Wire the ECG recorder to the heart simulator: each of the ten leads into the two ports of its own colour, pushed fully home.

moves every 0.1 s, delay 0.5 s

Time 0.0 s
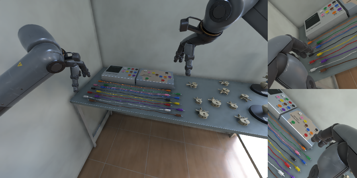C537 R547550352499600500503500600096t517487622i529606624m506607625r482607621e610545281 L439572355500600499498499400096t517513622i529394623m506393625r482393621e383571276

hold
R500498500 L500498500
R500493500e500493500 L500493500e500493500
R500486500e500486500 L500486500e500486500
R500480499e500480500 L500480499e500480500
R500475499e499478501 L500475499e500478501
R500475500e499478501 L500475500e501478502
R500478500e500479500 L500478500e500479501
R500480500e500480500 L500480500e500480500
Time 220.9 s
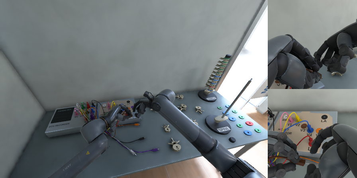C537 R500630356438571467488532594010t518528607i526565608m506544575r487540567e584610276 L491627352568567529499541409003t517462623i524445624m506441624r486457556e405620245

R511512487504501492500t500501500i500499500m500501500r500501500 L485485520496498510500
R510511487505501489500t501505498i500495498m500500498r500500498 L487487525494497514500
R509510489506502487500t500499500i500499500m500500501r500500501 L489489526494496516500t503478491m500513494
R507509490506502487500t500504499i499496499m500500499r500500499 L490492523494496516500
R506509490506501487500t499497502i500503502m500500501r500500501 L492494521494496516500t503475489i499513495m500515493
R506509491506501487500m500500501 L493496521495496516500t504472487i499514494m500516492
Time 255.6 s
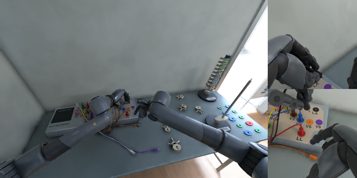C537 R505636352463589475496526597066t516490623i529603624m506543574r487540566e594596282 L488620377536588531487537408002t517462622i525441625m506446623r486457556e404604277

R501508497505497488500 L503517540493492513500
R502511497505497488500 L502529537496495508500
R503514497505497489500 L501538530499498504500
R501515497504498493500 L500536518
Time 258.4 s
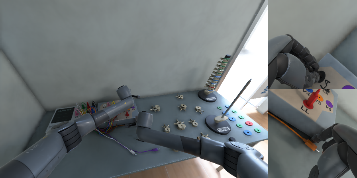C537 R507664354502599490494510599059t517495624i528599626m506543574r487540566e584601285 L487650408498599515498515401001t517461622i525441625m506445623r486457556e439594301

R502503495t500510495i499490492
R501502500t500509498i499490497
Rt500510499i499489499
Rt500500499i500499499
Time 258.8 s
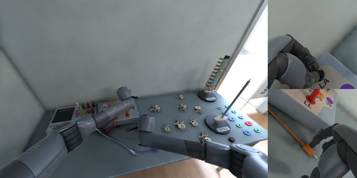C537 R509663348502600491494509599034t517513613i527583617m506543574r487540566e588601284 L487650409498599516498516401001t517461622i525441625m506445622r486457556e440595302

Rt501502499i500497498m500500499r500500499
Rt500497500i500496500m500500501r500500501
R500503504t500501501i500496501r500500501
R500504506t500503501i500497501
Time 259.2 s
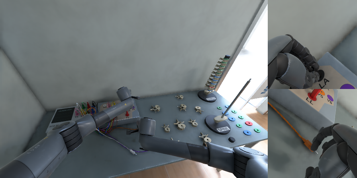C537 R509663346502600490494510599013t517526607i526567609m506543574r487540566e589602283 L487650409498599516498516401001t517461622i525441625m506445622r486457556e440595302

hold
Rt500500499
Rt500504498i499494498m500500498r500500498
Rt500501500i500499500m500501500r500500499
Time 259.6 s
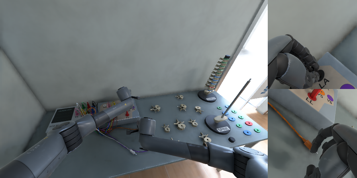C537 R509664346502600490494510599012t517525608i526565609m506543575r487540567e589602283 L487650409498599516498516401001t517461622i525441625m506445622r486457556e440595302

R500502503t500503500i500497499m500500499 Lt504474488i499518493m500511495
R500499503499501500500t499500501i500503501m500500501r500500501 L500511500t502488496i499508498m500505498
R500495503500503500500 L499502500t500501500i500499500m500500501
R500492503501506500500 L500499501m500499500
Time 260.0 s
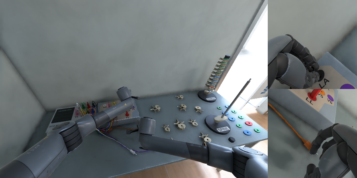C537 R509664347502600490494510599009t518528607i525562609m506543575r487540567e589602283 L487650409498599516498516401001t517461622i525441625m506445622r486457556e440595302

R500492501501508500500 L500499500t500501500i500499500m500499500
R500492500501509500500 L500498499t500501500i500498500m500497500
R500493500501509500500 L500497500t500503500i500497500m500496500
R500494501501509500500 L500489499t500508500i501493498m500491500r500502504
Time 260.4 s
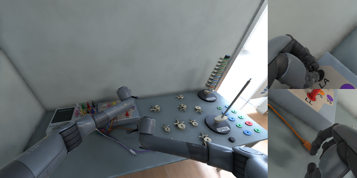C537 R509662346502600490496510599007t517530608i525562609m506544575r487540566e589601282 L487649408498599515498515401003t517462622i525440626m506444623r486457556e439595301

R500494501502509499500 L499478496t500508501m500489501r500503506
R500495501502509499500 L497468487i500497500m500492502r500502507
R500495500501509500500e494500503 L494461477m500499501r500501506e468497495
R500495500501509500500 L490462467501501496500i500502500e459501489
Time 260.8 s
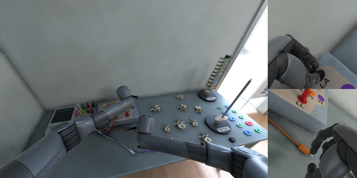C537 R509659346501600492510508599008t517529608i525563609m506544575r487540567e587602282 L487648407498599514498514401010t517465623i525437626m506440623r486457557e438594300

R499495501502509499500 L488466461502501491500r500500502e454507480
R500495501502509499500 L487474459503501487500i500501500r500500501e455512472
R500495501501509500500 L487479461504502484500
R500496502501509500500 L488484464504503482500
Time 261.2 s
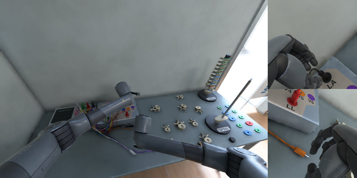C537 R509657347500600493522506597008t517529608i525563609m506544575r487540567e584604282 L486636402498599515498515401024t517472623i525432625m506431625r487460564e429593299

R500496502501509500500 L489487466504502482500
R500495502501509499500 L489489467504502482500
R500495503501509499500 L489490467505502482500
R500495504502509500500 L489491466505503482500
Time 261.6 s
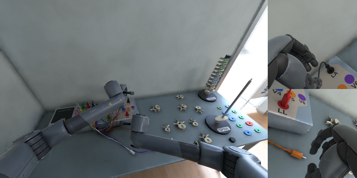C537 R509654348500600496537504593008t517529608i525563609m506544575r487540567e582605283 L481623384519596521499521402022t516472624i525434625m506433624r487460566e411598288

R500497504502509500500 L489492464505503482500e479508451
R500502504501509500500 L488492460504502482500e481506447
R500507505501509499500 L487492455504502484500e484504442
R500510504501507499500 L489493460503502489500
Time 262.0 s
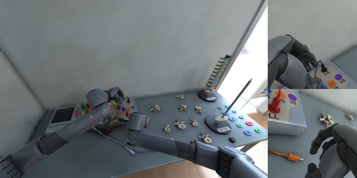C537 R509653349500600497548503588008t517529608i525563609m506544575r487540567e578606284 L478618371541587526502527404022t516472624i525434625m506433624r487460566e398604271

R500511502501503500500 L492495470501501494500
R501509501 L496498483500500497500
hold
hold
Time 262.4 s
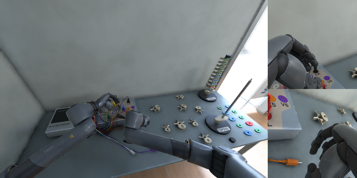C537 R509654351500600499560500580008t517529608i525563609m506544575r487540567e573607285 L473613352564570530507533406022t516472624i525434625m506433624r487460566e390607248

hold
hold
hold
R500500499
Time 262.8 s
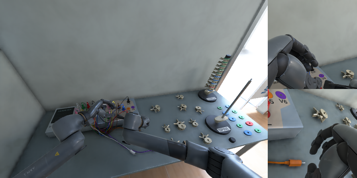C537 R509657351500600500561500579008t517529608i525563609m506544575r487540567e572608284 L471612346567568530508534406022t516472624i525434625m506433624r487460566e388606238

R500499498
R500498497
hold
hold
hold
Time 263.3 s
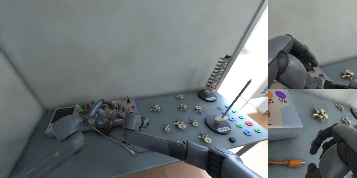C537 R509657351500600500561500579008t517529608i525563609m506544575r487540567e572608284 L471612346567568530508534406022t516472624i525434625m506433624r487460566e388606238

R499506502500498500500 L498499499
R498512504500494500500 L497498499
R499517505500490500500e505497501 L496498498
R500519506500489500500e507496501 L495498498
R500520505500493500500 L494497498
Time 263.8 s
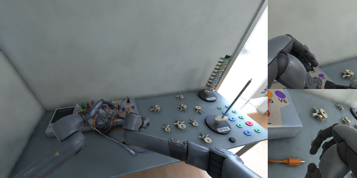C537 R509656350500600500561500579008t517529608i525563609m506544575r487540567e572608284 L471612346567568530508534406022t516472624i525434625m506433624r487460566e388606238

R499520503500497500500 L494496498
R499516501 L494496498
R500510501t501503500i500497500 L494497498
Rt501506500i500495500 L495498498
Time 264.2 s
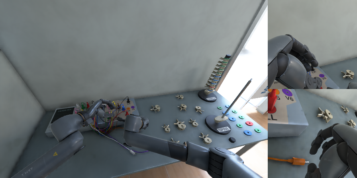C537 R509663353500600500551500586008t517529608i525563609m506544575r487540567e574607284 L470611345567568530508534406022t516472624i525434625m506433624r487460566e387605237

Rt500505500 L497499499
Rt500500501 L498499500
R500502500t501501499i500496498m500500499r500500499
Rt501506496i499492495m500500497r500500497
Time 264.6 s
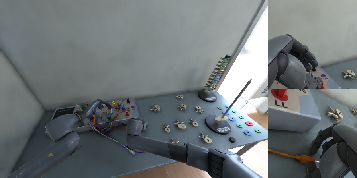C537 R509669354501600500549500587007t517529608i525563609m506544575r487540567e573608283 L467610344567568530508534406022t516472624i525434625m506433624r487460566e385602235

Rt502510495i499490494
R500499500m500500497r500500497 L501500500
R500488500500500501500t502511496i499490496m500500497r500500497 L503501501
R499476500500499503500m500500497r500500497 L506502502
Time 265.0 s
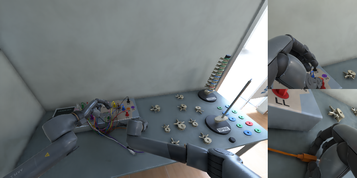C537 R508669354500600500549500587002t517533608i525560609m506544575r487540567e573608284 L466609344567568530508534406022t516472624i525434625m506433624r487460566e384601235

R497469500498496508500m500500497r500500497 L508502503
R497468500496492513500t503512495i499489495m500500497r500500497e522491499 L510503503
R497472500496491516500e525491497 L511504503
R496477501496491517500i499489494m500500497r500501498 L512505503
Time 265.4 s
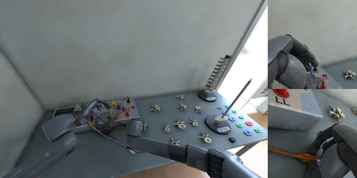C537 R508669354500600500549500587000t517534606i525557607m506544571r487540563e573608283 L466610344567568530508534406022t516472624i525434625m506433624r487460566e384601235

R496482501496491517500 L511505503
R496483501496490517500 L511505503
R496484501496490517500m500501498r500501499 L511505503
R495485501496491517500 L511505503
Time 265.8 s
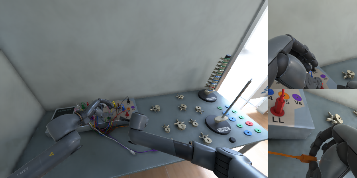C537 R507656354486599496541509591000t516534607i525557609m506544568r487540559e582605283 L470611345567568530508534406022t516472624i525434625m506433624r487460566e387605237

R493485501495491517500 L510505503
R492484501495491516500 L510506503
R490482501496491516500 L510507503
R488480501496491516500 L509507503
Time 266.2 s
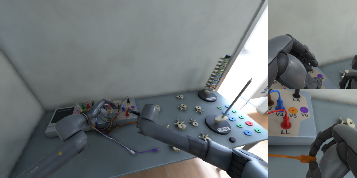C537 R504648354463592487524523594000t516534607i525557609m506544565r487541558e589603279 L475613347567568530508534406022t516472624i525434625m506433624r487460566e391609240

R487481500497493512500 L507506502
R487483500498496508500 L505504501
R492490500
R497496500
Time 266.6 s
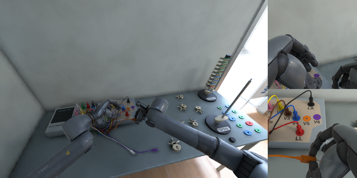C537 R499640353443577473501534594000t516534607i525557609m506545564r487542557e592602278 L480616348567568530508534406022t516472624i525434625m506433624r487460566e395613242

hold
hold
L505505501503500502500
L509510501505500503500
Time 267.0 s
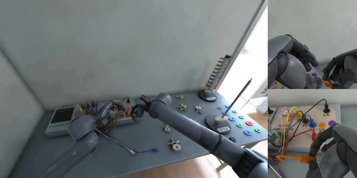C537 R495633353435568466490536593000t516534607i525557609m506545564r487542557e590602280 L482618349567568530508534406022t516472624i525434625m506433624r487460566e398615243

L512513502506499503500
L513514503505499503500
L515515504503500502500
L513514504t500497500i500504500m500502500e514507502
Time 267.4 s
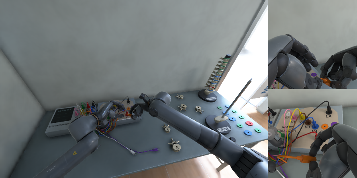C537 R494632353435568466490536593000t516534607i525557609m506545564r487542557e590602280 L483618349567568531507535407022t516472624i525434625m506433624r487460566e399616243

L509510503t500495500i499506500m500505500e509505502
L505506502i499506500e506503501
L503503501t500496500i499506500m500505500e503502501
Lt500496500m500505500e501500500
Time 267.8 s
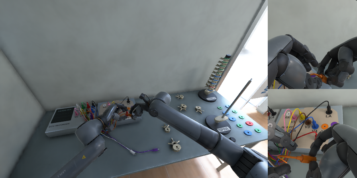C537 R494632353435568466490536593000t516534607i525557609m506545564r487542557e590602280 L487624350564568536507541409022t516472624i525434625m506433624r487460566e407621241

Lt500496500i500501499m500505500
Lt501493498i500506498m500504499
Lt502480493i499513496m500509496r500500498
Lt504470486i499518493m500514492r500500497
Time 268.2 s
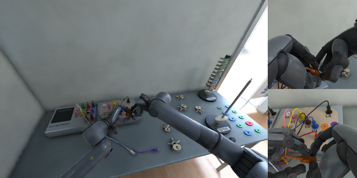C537 R494632353435568466490536593000t516534607i525557609m506545564r487542557e590602280 L491628352564568536506542409012t517467624i525440625m506439624r487460566e410623242

Lt503474488i499515494m500513493r500500497
Rt503508496i499492495r500501500 Lt503482493i499511496m500509496r500500497
R499499500t501503499i500497499 L499499499t502485495i499509497m500507497r500500497
R499498499t500499500i500501500r500499500 L498498499t502483494i499511496m500508496r500500497
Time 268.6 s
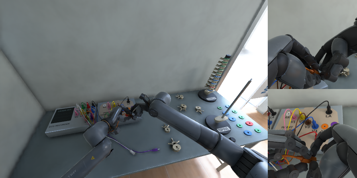C537 R494633353435568466490536593000t516535607i525557609m506545564r487542557e590602280 L491628352564568536506542409005t517464623i524443625m506442625r487460566e410623242

Rt500499500r500499500 Lt503478491i499514495m500511495r500500497
Rt500498500i500502500 L499499500t503477491
R501500501t500497500i500503500 Lm500511495r500499498
R503499502t501494500i501507500m500500502r500500501 Lr500499498
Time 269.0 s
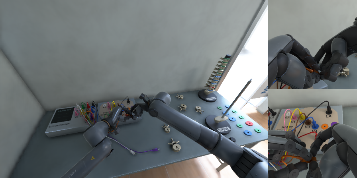C537 R494633353435568466490536593000t516535607i525557609m506545564r486543557e590602280 L491628351564568536506542409003t516463623i524444625m506442624r487460562e410623242

R507498503m500499505r500499505
R510496504m500500506r500498506
R512496505i500501500m500500506r500499506 Lt504477490r500499499
R511496506m500500506r500500505
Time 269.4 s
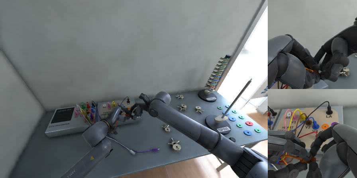C537 R494632353435568466490536593003t515532607i525559609m506545564r487542557e590602280 L491628351564568536506542409003t516463623i524445625m506442624r487460559e409623242

R507498504
Rt501500501m500500503r500500502
hold
Rt501500500
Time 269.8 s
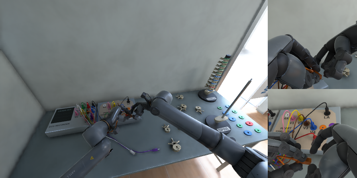C537 R497631355435568466490536593011t516528607i526565609m506544569r487540562e592600280 L491627351564568536506542409003t515463623i524445625m506442624r487459557e409623242

R501500498t500502500i500498500 L499498501500499501500
R508504491501501498500t500503499i500497499 L497492507499499502500
R516508483502501496500t500501500i500499500 L495485514498499505500
R521511476503503490500t501503499i500496499m500500499 L496484523496499510500
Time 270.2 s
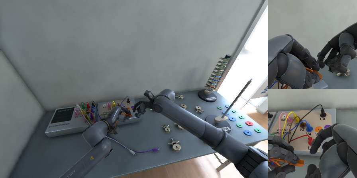C537 R500630356435568466490536593011t517527608i526565609m506544575r487540566e593600280 L491628351564568536506542409003t515463623i524445625m506442624r487458556e409623242

R523511473505505485500t500499500i500501500m500499500 L499486528494498514500
R521511475506505483500t500499500i500501500e517495485 L501489529493497516500t504476490i499514494m500512494r500499500e499480552
R517510478506505483500m500500501 L501492526493497517500t505472488i499516493m500514493e503479548
R515509480506505483500 L501495525493497517500t505469485i499518492m500515492e509480544
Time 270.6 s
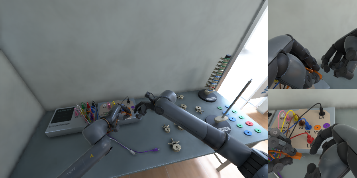C537 R505633351438572469493535594008t517529607i525563609m506544575r487540566e596600276 L489624356559572535505540409003t515463623i524445625m506442624r487458556e408621246

R514510481506505483500 L502497524494497517500t506468484m500516491e514482541
R515510481506505482500 L503500524494497516500e517482538
R515511481506505482500 L504504525493497516500
R515512480506505483500 L504509528493497516500
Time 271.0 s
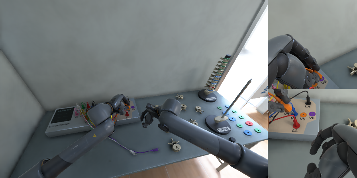C537 R514638341456588481509526596008t517529607i525563609m506544575r487540566e603599269 L488620368539587529500531405002t515463623i524445625m506443624r486457556e407613267

R517515478506505483500 L504517529494498516500
R521521474505504485500 L503529526496498512500
R524526472504504488500 L502538521498499506500
R519525478502502493500e509500484 L501536512499500502500
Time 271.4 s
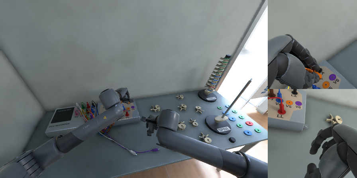C537 R521642334480598492522512597008t517529607i525563609m506544575r487540566e604599267 L489621378515597521498521402002t515462623i524445625m506443624r486457556e414605284

R511521487e506498489 L500526504
R505512494e503499494 L499515500
L499505500
R500500500
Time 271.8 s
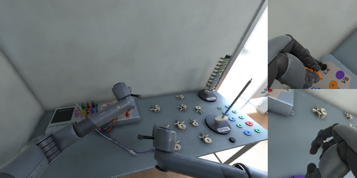C537 R531652323499600500529500596008t517529607i525563609m506544575r487540566e606601261 L489635388500599515498515401002t515462623i524445625m506443624r486457556e424601293

hold
R500500500
hold
R499503501 L499503500
